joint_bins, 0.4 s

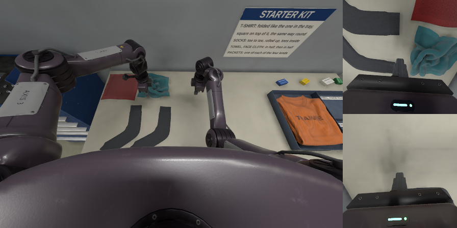R joints 27 -7 3 76 -31 -105 -59, 574 -157 141, 0 0 -100, -100 1 0, 0. L joints 84 23 -105 66 -72 2 43, 571 158 142, -1 0 -100, 100 -1 -1, 0. Torso joints 865. Base. Head 0 63. Camera 121 2 736, 45 0 -89, 0 -100 0

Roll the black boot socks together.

128 128 128 128 128 128 128 0 128 128 128 128 128 128 128 0 128 131 174 128 128 128
